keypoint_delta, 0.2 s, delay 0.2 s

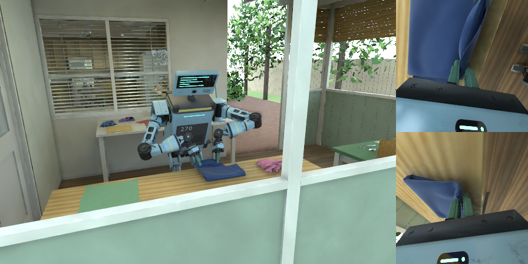R -1 707 1720, 41 85 -32, -32 46 83, 7. L 126 707 1760, -8 85 -52, -33 47 82, 12. Base. Camera 1547, 0 26 96, 100 2 0

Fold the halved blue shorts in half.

R500502501498502504501498496 L500502501502498495498503505 B500500500
